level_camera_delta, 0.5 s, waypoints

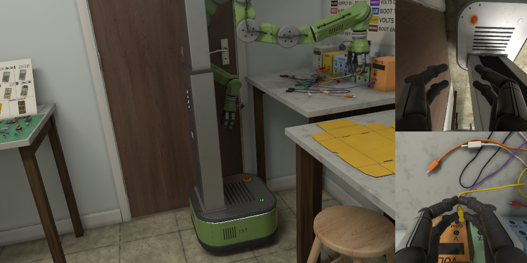R 668 371 1541, -1 100 1, -24 -1 97, 0, tips 19 -9 144, 18 0 144, -18 11 145, -18 -11 146. L 96 705 1959, -24 97 -5, 19 0 -98, 50, tips 18 33 146, 18 -33 146, -18 -33 146, -18 33 146. Base. Camera 1305, -4 35 94, 99 10 0

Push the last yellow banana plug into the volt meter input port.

R521500493499505500500t499524486i500466474m500461473r500540473 L500500500500500499501t500500500i500500500m500500500r500500500 B500500500
